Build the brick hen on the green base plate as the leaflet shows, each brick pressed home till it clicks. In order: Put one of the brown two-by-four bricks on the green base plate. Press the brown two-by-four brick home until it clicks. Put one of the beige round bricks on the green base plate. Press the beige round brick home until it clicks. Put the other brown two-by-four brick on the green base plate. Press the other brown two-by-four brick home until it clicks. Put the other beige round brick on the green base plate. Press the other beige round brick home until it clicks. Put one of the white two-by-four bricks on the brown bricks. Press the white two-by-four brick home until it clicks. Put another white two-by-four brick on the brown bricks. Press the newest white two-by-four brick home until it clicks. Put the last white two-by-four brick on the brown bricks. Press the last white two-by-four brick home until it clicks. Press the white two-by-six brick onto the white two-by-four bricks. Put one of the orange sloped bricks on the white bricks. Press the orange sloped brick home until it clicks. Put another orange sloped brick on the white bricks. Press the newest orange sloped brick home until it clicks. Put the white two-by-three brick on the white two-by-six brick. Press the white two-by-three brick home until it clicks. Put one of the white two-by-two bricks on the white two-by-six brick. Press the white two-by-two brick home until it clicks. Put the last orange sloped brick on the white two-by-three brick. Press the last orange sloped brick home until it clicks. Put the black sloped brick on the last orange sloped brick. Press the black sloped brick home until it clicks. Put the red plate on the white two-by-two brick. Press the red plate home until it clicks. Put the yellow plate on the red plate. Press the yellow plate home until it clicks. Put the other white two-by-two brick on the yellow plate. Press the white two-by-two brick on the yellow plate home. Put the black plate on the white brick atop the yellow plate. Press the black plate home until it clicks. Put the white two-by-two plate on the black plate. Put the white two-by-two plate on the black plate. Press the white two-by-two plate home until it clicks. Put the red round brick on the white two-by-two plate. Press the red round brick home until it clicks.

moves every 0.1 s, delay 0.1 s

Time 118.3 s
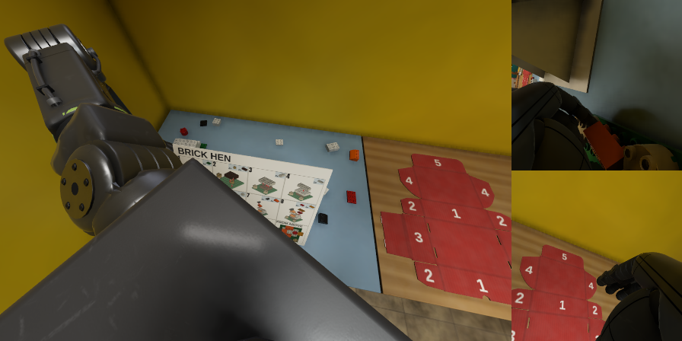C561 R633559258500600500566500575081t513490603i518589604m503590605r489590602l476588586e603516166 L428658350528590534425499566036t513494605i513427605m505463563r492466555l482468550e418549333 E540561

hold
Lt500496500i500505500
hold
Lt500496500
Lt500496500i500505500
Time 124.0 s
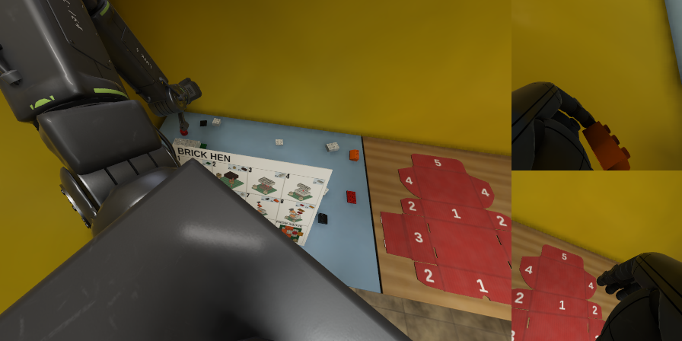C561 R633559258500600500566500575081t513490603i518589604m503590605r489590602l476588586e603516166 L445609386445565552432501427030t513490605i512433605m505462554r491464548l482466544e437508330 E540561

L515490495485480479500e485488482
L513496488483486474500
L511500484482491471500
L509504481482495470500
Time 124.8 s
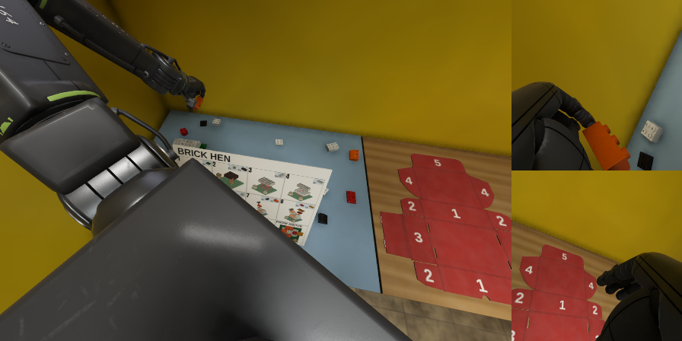C561 R633559258500600500566500575081t513490603i518589604m503590605r489590602l476588586e603517166 L454610377481597512450502413030t513490605i512433605m505462554r491464548l482466544e423506319 E540561

L507508478483497469500
L508509478483498469500
L509511479484497468500
L512513481485497468500
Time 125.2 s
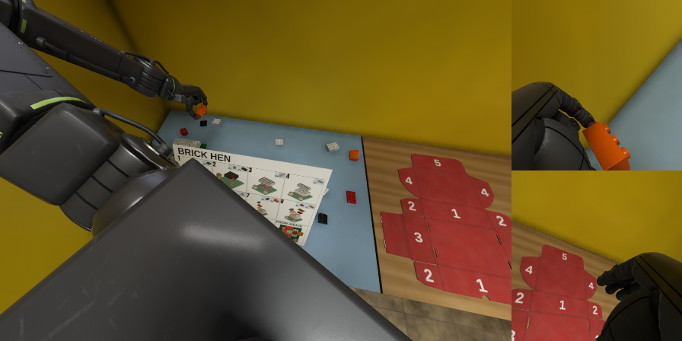C561 R633559258500600500566500575081t513490603i518589604m503590605r489590602l476588586e603516166 L458613369519598492454501411030t513490605i512433605m505462554r491464548l482466544e410516312 E540561

L516516484485496468500
L524521489486494468500
L531527495486492469500
L540533503488491470500
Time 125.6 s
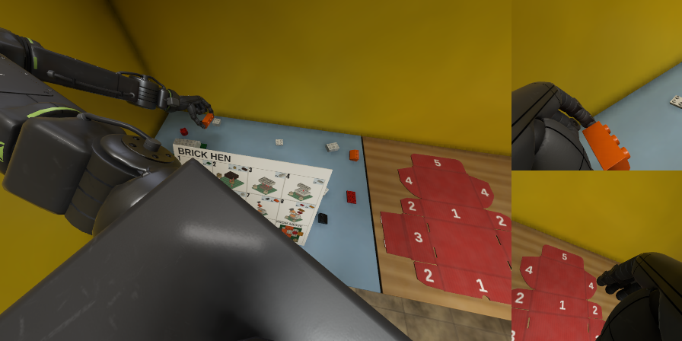C561 R633559258500600500566500575081t513490603i518589604m503590605r489590602l476588586e603516166 L464618365548585480459502409030t512490605i512433605m505462554r491464548l482466544e403527310 E540561

L547537510490489472500
L552539517492489475500
L554539522494488480500
L554540526496488484500
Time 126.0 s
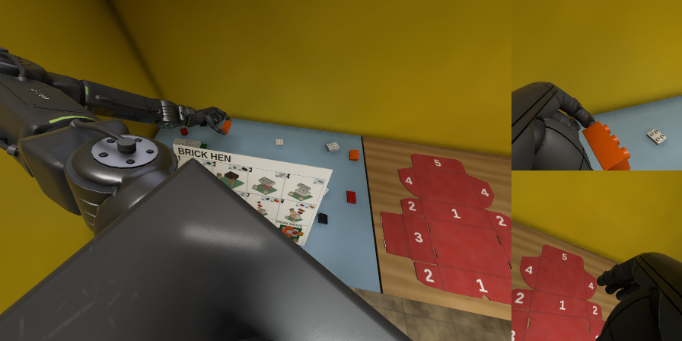C561 R633559258500600500566500575081t513490603i518589604m503590605r489590602l476588586e603516166 L482630369576561478472501404030t512490605i512433605m505462554r491464548l482466544e405552320 E540561

L553540528497487486500
L552541529498486487500
L551541528499486487500
L546537524499487488500
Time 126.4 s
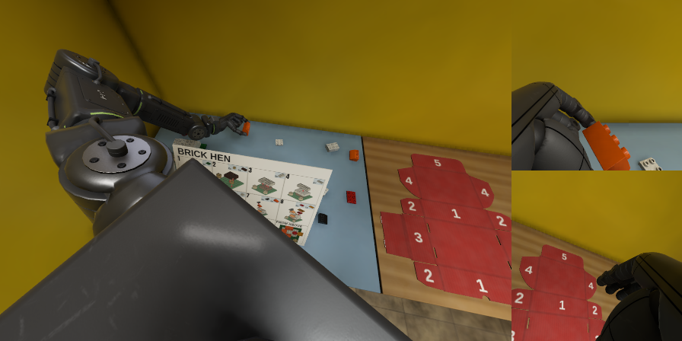C561 R633559258500600500566500575081t513490603i518589604m503590605r489590602l476588586e603516166 L499642378587548487484501401030t512490605i512433605m505462554r491464548l482466544e423563336 E540561

L539531519499489490500
L526521511500492493500
hold
hold
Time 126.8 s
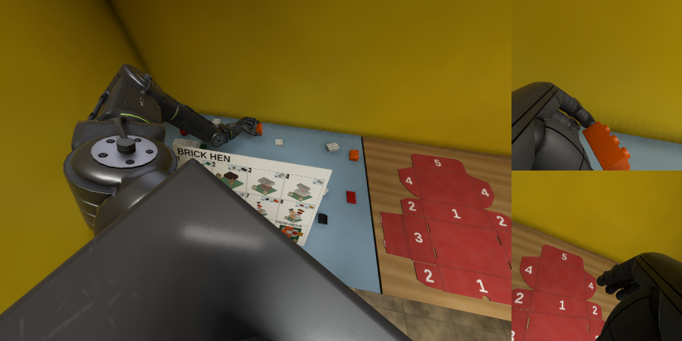C561 R633559258500600500566500575081t513490603i518589604m503590605r489590602l476588586e603517166 L509650383592539495494502400030t512490605i512433605m505462554r491464548l482466544e435572340 E540561

L500501499500499500500
hold
hold
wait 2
L499499500
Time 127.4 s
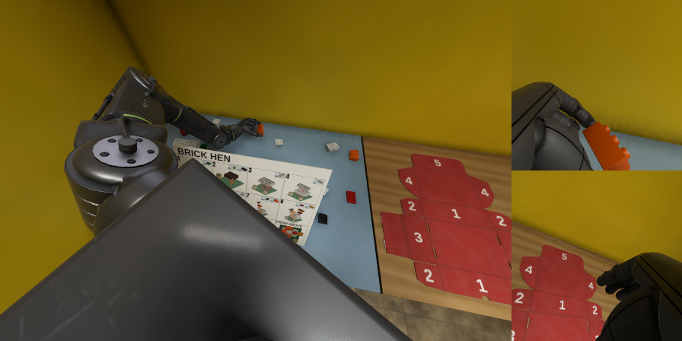C561 R633559258500600500566500575081t513490603i518589604m503590605r489590602l476588586e603517166 L509651383592539496495502400030t512490605i512433605m505462554r491464548l482466544e436573340 E540561

L498499500
hold
hold
hold
hold
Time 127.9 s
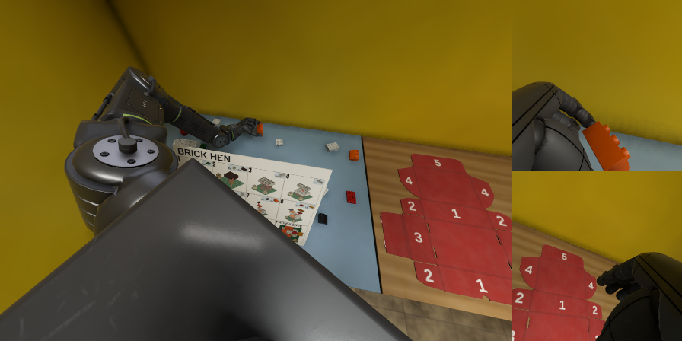C561 R633559258500600500566500575081t513490603i518589604m503590605r489590602l476588586e603517166 L509651384592539496495502400030t512490605i512433605m505462554r491464548l482466544e436573340 E540561

L500511498502500500500
L500521497504500500500
L500524497
L500520497
hold
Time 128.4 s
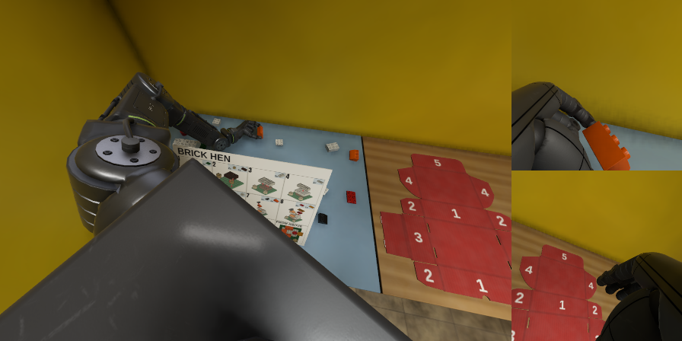C561 R633559258500600500566500575081t513490603i518589604m503590605r489590602l476588586e603517166 L509656383592539497495505400030t512490605i512433605m505462554r491464548l482466544e440578340 E540561

hold
hold
hold
hold
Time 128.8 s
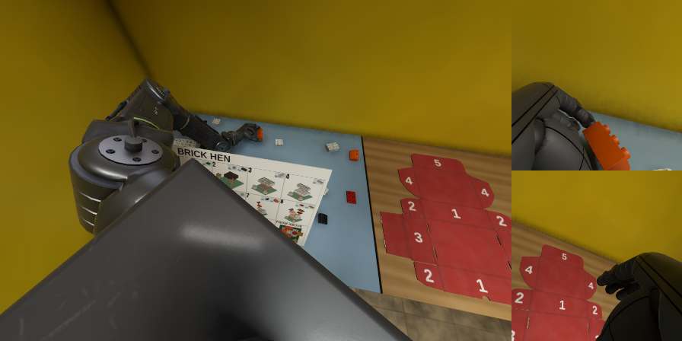C561 R633559258500600500566500575081t513490603i518589604m503590605r489590602l476588586e603517166 L509658383592539497495505400030t512490605i512433605m505462554r491464548l482466544e440579340 E540561

L500500500t500493500i501505500
L500501500t500498500i500502500
Lt500501500i500499500
L499500499t500502500i500499500
Lt500502500i500498500
Lt500502500i500498500
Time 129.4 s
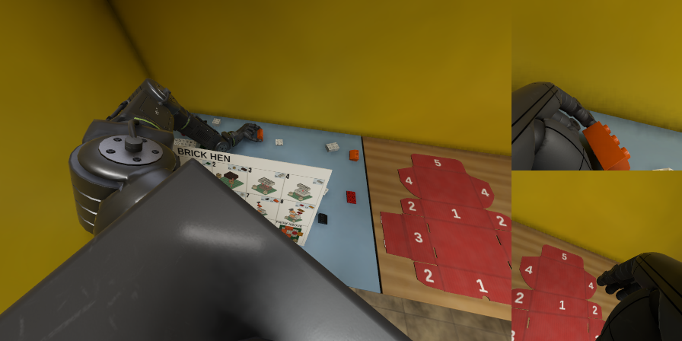C561 R633559258500600500566500575081t513490603i518589604m503590605r489590602l476588586e603517166 L509659383592539497495505400033t512492605i512432605m505462554r491464548l482466544e441579340 E540561

Lt500505500i500494500m500500501r500500501l500500501
Lt500508500i500491500m500501504r500501504l500501502
Lt500506500m500500505l501503504
Lm500500505r500500503l500501506
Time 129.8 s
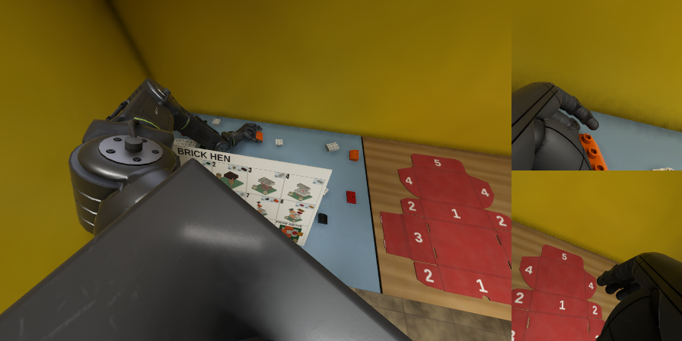C561 R633559258500600500566500575081t513490603i518589604m503590605r489590602l476588586e603517166 L509659383592539497495505400042t512498605i512424605m505463556r491465550l482466545e441579340 E540561

L500498499m500500504r500501504l500500505
L500491499m500501503l500499505
L499482499500501501500
L496476500499505508500l500500501
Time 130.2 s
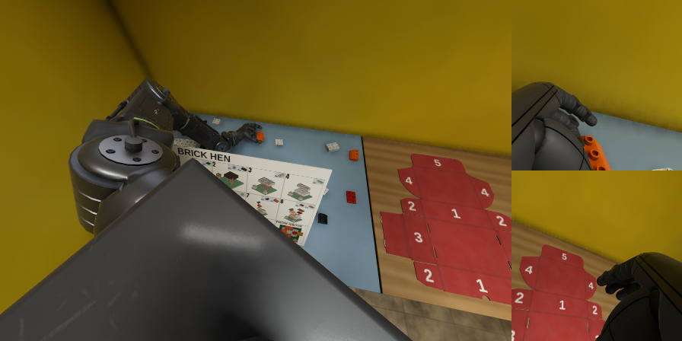C561 R633559258500600500566500575081t513490603i518589604m503590605r489590602l476588586e603517166 L509657383592539497495505400045t512500605i512422605m505463561r492466555l482467552e439578340 E540561

L491475499498510517500m500500501l500500499
L487476499500515525500
L485477498502517529500l500500498
L485477498505518530500
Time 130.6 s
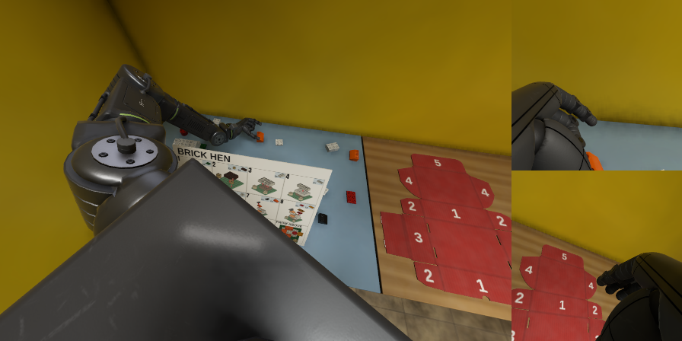C561 R633559258500600500566500575081t513490603i518589604m503590605r489590602l476588586e603517166 L507651383583555488484502401045t512500605i512422605m505463562r492466555l482467551e431567340 E540561

L486478498507518529500
L488482499508515525500e481485490
Re501501501 L492486497506513519500e483496490
L495490496505510515500
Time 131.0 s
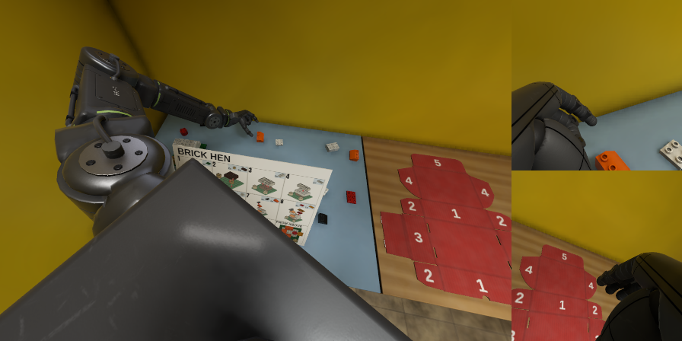C561 R633559258500600500566500575081t513490603i518589604m503590605r489590602l476588586e603517166 L502645383559578480466502406045t512500605i512422605m505463563r492466555l482467550e424561337 E540561

L496491497505507514500e489505490
L497492498506506514500
L497492498509504519500
L500493499511502524500
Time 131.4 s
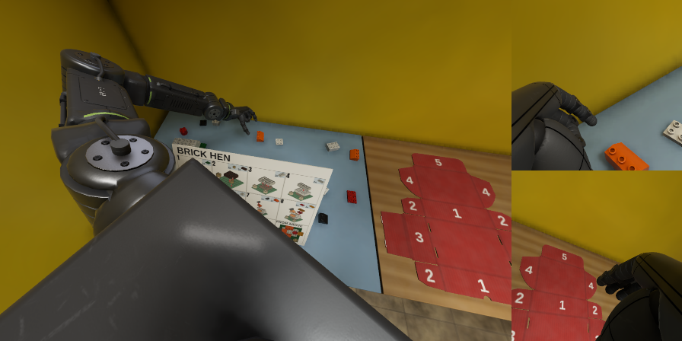C561 R633558258500600500566500575081t513490603i518589604m503590605r489590602l476588586e603516166 L500642382544587480457501410045t512500605i512422605m505463563r492466555l482467550e421561335 E540561

L507499500512495527500
L514504502512486526500
L521511503510478523500
L525515504508473520500
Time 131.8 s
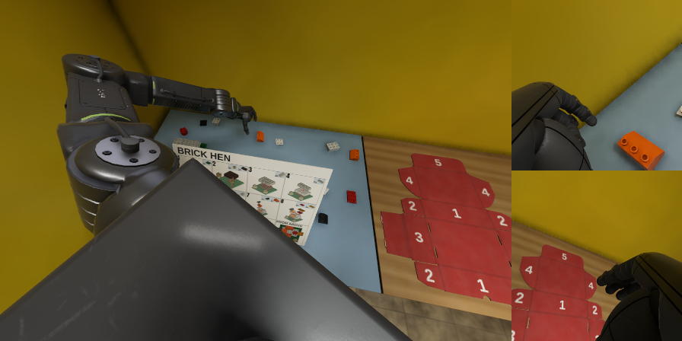C561 R633558258500600500566500575081t513490603i518589604m503590605r489590602l476588586e603516166 L501643382519598492463499407045t512500605i512422605m505463563r492466555l482467550e425564337 E540561

L525516503506473516500
L521514502504477513500
L514510500502484509500
hold
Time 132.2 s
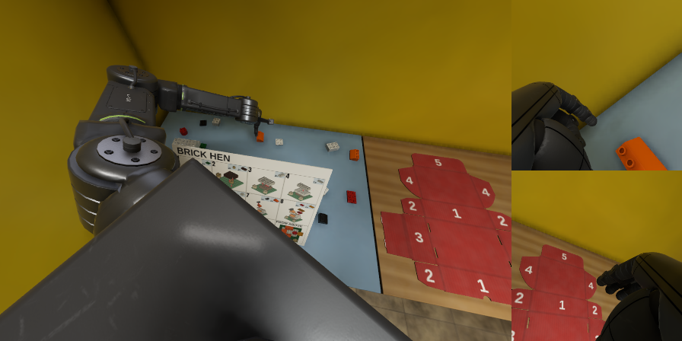C561 R633559258500600500566500575081t513490603i518589604m503590605r489590602l476588586e603516166 L508648383503600501489501401045t512500605i512422605m505463563r492466555l482467550e438573342 E540561

hold
hold
hold
hold
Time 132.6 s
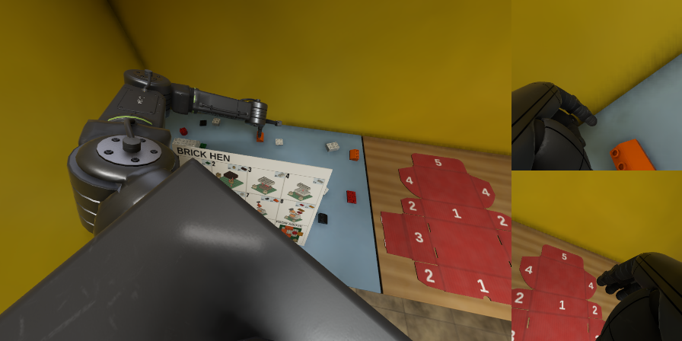C561 R633558258500600500566500575081t513490603i518589604m503590605r489590602l476588586e603516166 L509649383500600501494501400045t512500605i512422605m505463563r492466555l482467550e440574342 E540561

hold
Lt500501500i501498500m500500503
Lt500504500i503494500m499496518
Lt500508499i505491499m499477536
Lt501509498i506492499m500456537
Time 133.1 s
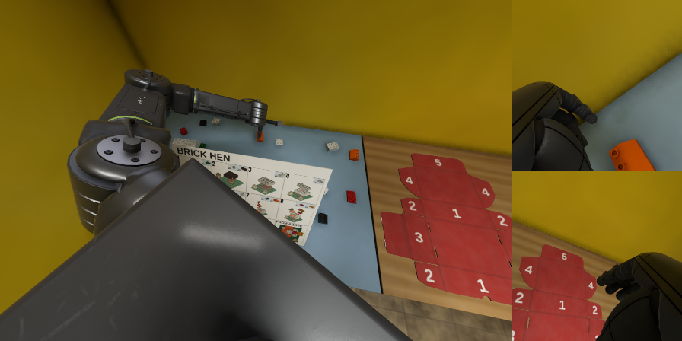C561 R633559258500600500566500575081t513490603i518589604m503590605r489590602l476588586e603516166 L509649383500600501494501400054t512504604i515416605m504459582r492466555l482467550e440574342 E540561

Li505495499m501453523
Lm501470506
Lt500501500m501485500
hold
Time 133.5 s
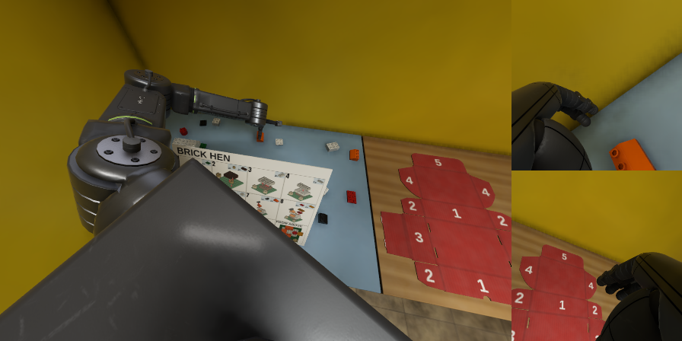C561 R633559258500600500566500575081t513490603i518589604m503590605r489590602l476588586e603516166 L509649383500600501494501400081t513510603i520411604m505414605r492466555l482467550e440574342 E540561

hold
L500510498t500490501i500509501m500505500
L501520498m500505500
L501527498t500492501i500507501m500505500
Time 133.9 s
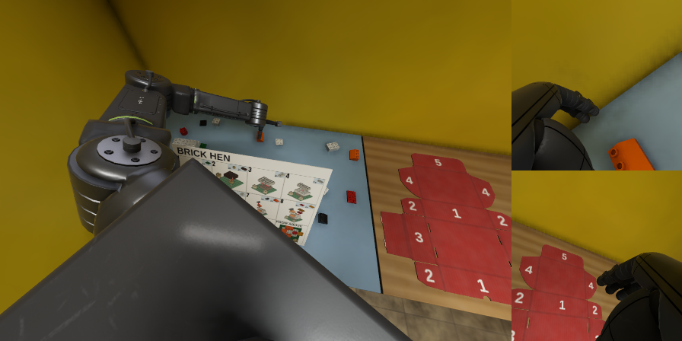C561 R633558258500600500566500575081t513490603i518589604m503590605r489590602l476588586e603516166 L509652383500600501494501400074t513503604i520419605m505415605r492466555l482467550e441575342 E540561

L501527498t500493500i500505500m500505500
L500522498t500493500i500505500m500505500
L500516498m500505500
Lt500494500i500505500m500505500
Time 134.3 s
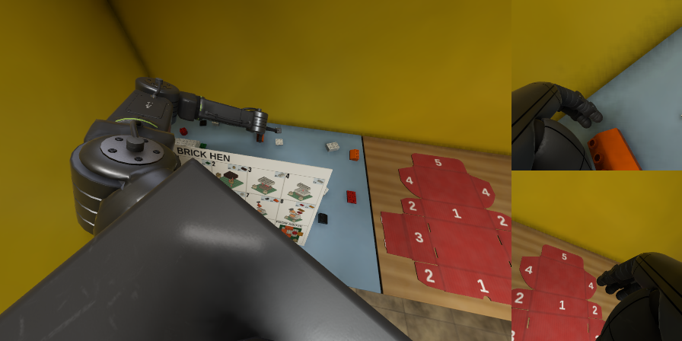C561 R633559258500600500566500575081t513490603i518589604m503590605r489590602l476588586e603516166 L510659383499600501494501400061t513495604i520424605m505420605r492466555l482467550e444579341 E540561

L499504499t500494500i500505500m500505500
Lt500494500i500505500m500505500
Lt500495500i500505500m500505500
Lt500496500i500505500m500505500
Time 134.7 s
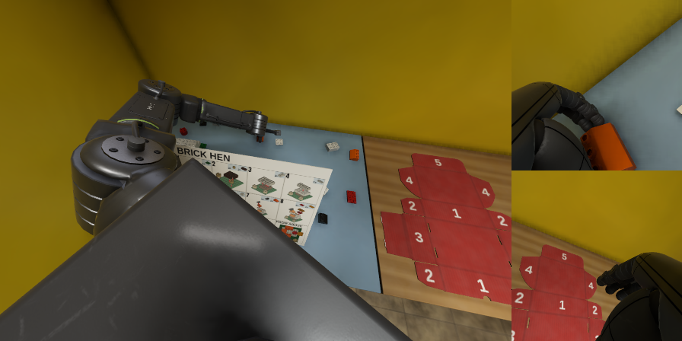C561 R633559258500600500566500575081t513490603i518589604m503590605r489590602l476588586e603516166 L510660383500600501494501400049t513489604i520430605m505426605r492466555l482467550e444579341 E540561

Lt500496500i500505500m500505500
Lt500501500i500499500m500505500
Li500499500m500505500
Lt500499500i500501500m500501500
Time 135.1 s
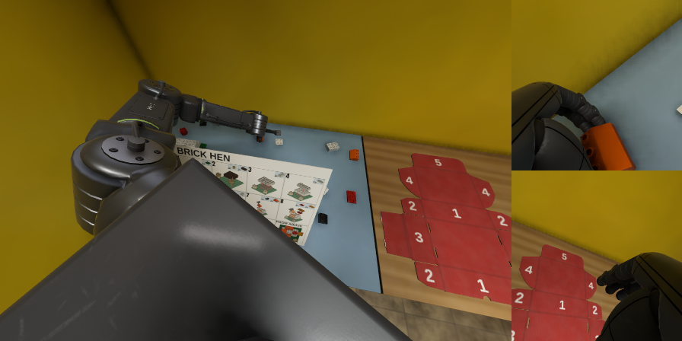C561 R633559258500600500566500575081t513490603i518589604m503590605r489590602l476588586e603516166 L510660383500600501494501400047t513490604i520431605m505432605r492466555l482467550e444579341 E540561

Lt500493500i500504500m500501500
Lt500487499i499506500m500503500r500500498l501500498
Lt501486498i499506499m500505499
Lt501488498r500500497
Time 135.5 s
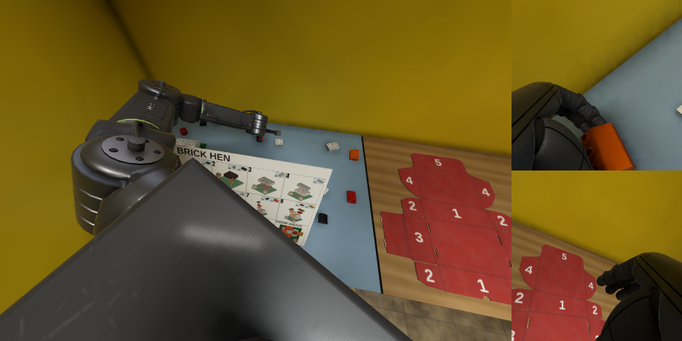C561 R633559258500600500566500575081t513490603i518589604m503590605r489590602l476588586e603516166 L510660383500600501494501400044t512487604i520432605m505431606r492466554l482467549e444579341 E540561

Lt501488498i500508499m500507498l501500498
Lr500500498
Lm500506499r500500498l500500498
L500497499
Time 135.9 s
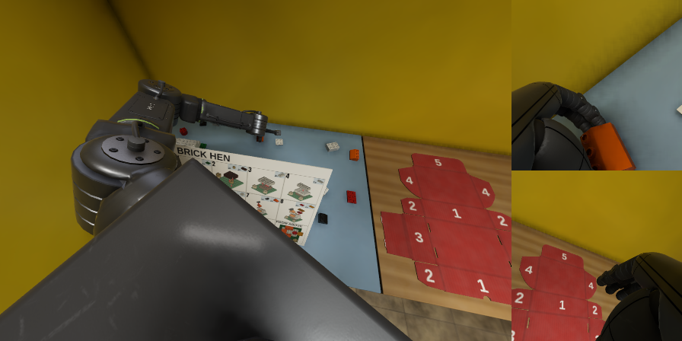C561 R633559258500600500566500575081t513490603i518589604m503590605r489590602l476588586e603516166 L510660383500600501494501400043t512488604i520432605m506432605r492466552l483467547e444579341 E540561

L500485499r500500498l500500498
L496470500500501500500
L480457502500509500500r500499498l500499498
L462449504500519500500
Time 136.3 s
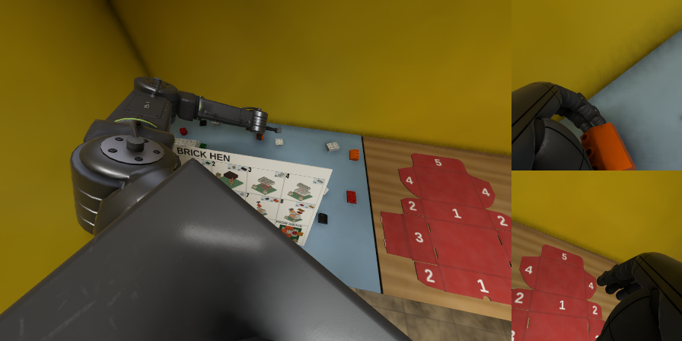C561 R633559258500600500566500575081t513490603i518589604m503590605r489590602l476588586e602516166 L508653383500600501492501400043t512488604i521432605m506432605r492466549l482467545e440576341 E540561

L447444506500527500500
L440442507500532500500
L437442507500533500500r500499499l500499499
L436442507500534500500
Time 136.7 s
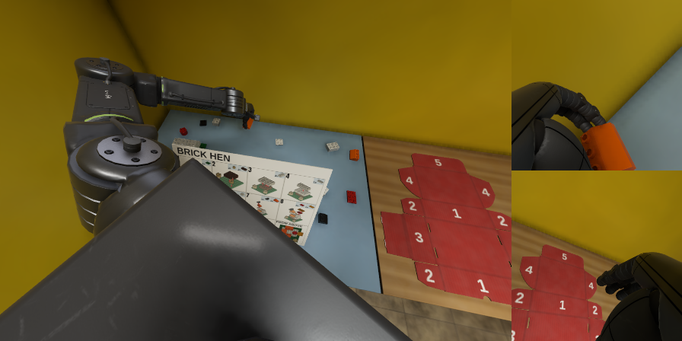C561 R633558258500600500566500575081t513490603i518589604m503590605r489590602l476588586e603516166 L494639385499600501466501406043t512488604i521432605m506432605r492466548l482466544e425564337 E540561

L435444505500534500500
L434446502500536500500
L432459494501538500500
L430474484501540499500
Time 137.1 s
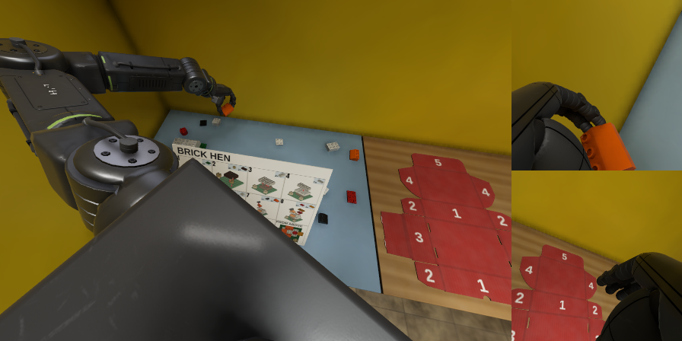C561 R633558258500600500566500575081t513490603i518589604m503590605r489590602l476588586e603516166 L471621386498600500430499429043t512488604i521432605m506432605r492465548l482465543e406547322 E540561

L433495471502540499500e475489462
L437513461501539498500e479499466
L442527454501538499500e482507469
L444535450500537499500
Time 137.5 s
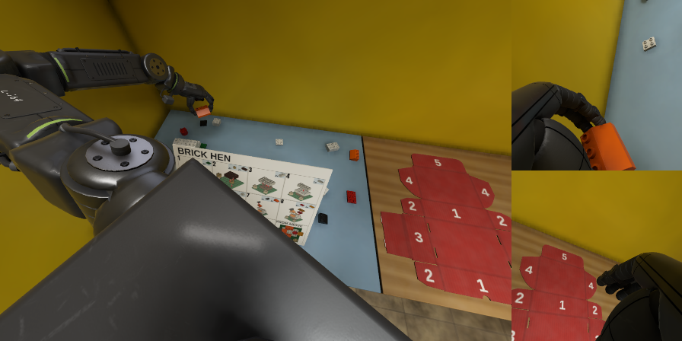C561 R633559258500600500566500575081t513490603i518589604m503590605r489590602l476588586e603516166 L451622376499600502407499463043t512488604i521432605m506432605r492465548l482465543e399545310 E540561

L446539448500536499500
L447540448500535500500
L452536453500531500500
L460532461499526500500
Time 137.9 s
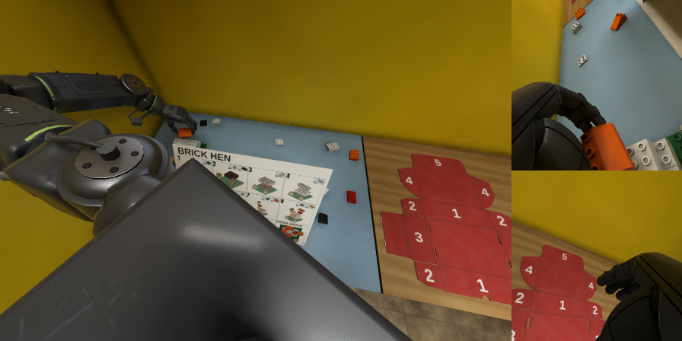C561 R633559258500600500566500575081t513490603i518589604m503590605r489590602l476588586e603516166 L436633363500600503400500496043t512488604i521432605m506432605r492465548l482465543e396548305 E540561

L473530476499518500500
L486530491t502487498r499499499
L495527500
L499522503
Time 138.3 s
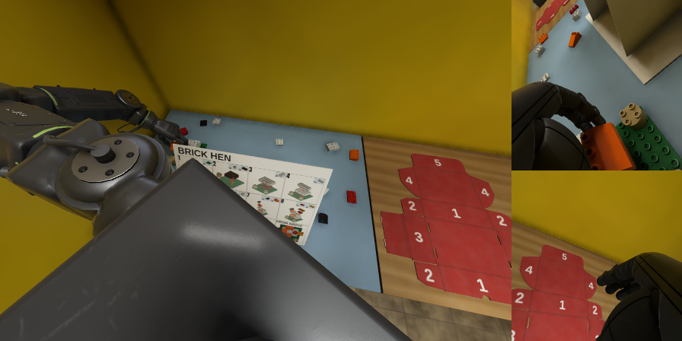C561 R633559258500600500566500575081t513490603i518589604m503590605r489590602l476588586e603516166 L428644356501600502401500516043t513488604i521432605m506432605r491464547l482465543e397552307 E540561

L500514502
hold
hold
hold
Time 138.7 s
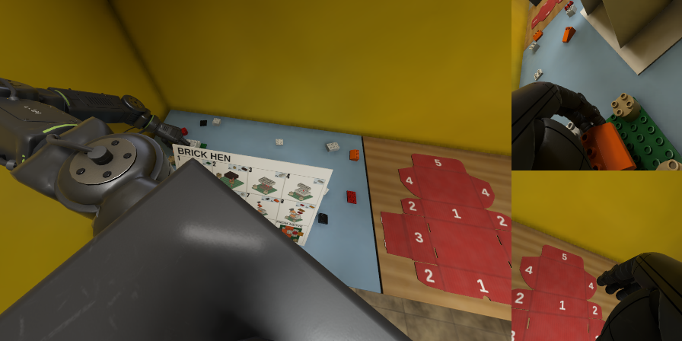C561 R633559258500600500566500575081t513490603i518589604m503590605r489590602l476588586e603516166 L428647357500600502401500516043t513488604i521432605m506432605r491464547l482465543e399553309 E540561

hold
hold
L501499501
L502499502501501499500
hold
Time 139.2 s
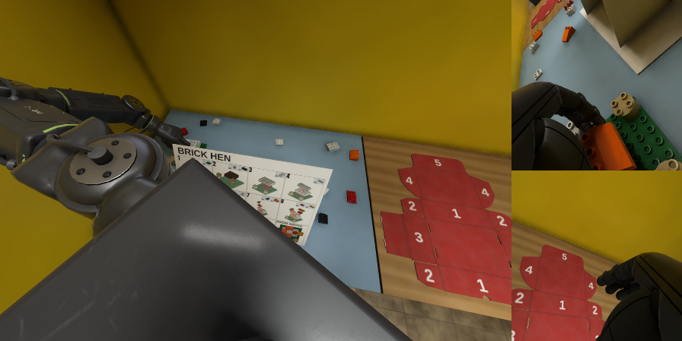C561 R633559258500600500566500575081t513490603i518589604m503590605r489590602l476588586e603516166 L428647357500600502401500516043t513488604i521432605m506432605r491464547l482465543e399553310 E540561

hold
L501502499
L500504499
L500504499
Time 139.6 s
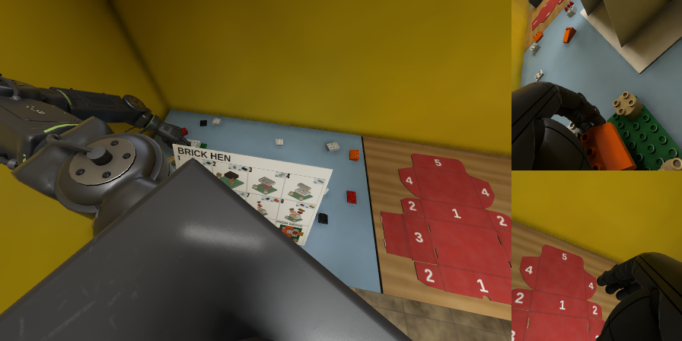C561 R633559258500600500566500575081t513490603i518589604m503590605r489590602l476588586e603516166 L428648358501600503401501517043t513488604i521432605m506432605r491464547l482465543e399554310 E540561

hold
hold
hold
L500500499498500501500
